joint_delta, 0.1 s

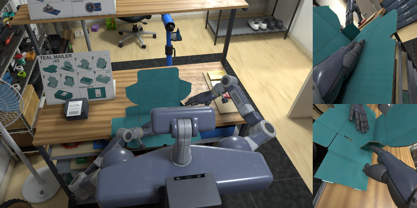R joints 48 75 -66 68 99 -89 -62, 540 -241 903, 1 0 -100, 18 98 0, 60, tips 20 72 107, 32 141 100, 4 153 102, -17 145 98, -39 125 83. L joints 63 45 -92 106 72 -43 -31, 456 35 818, 20 -36 -91, -44 80 -41, 29, tips 55 -104 74, 27 -144 97, 4 -154 102, -18 -144 97, -40 -125 83. Torso joints 483. Base. Camera -392 112 1926, 70 -6 -71, -11 -99 -2

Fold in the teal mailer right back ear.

R517486500570495505552501t500500500i500503496m500499501r499500500l500501499 L482512501491484478524485t500500501i499506506m501512511r501505506l500500500 B500500500
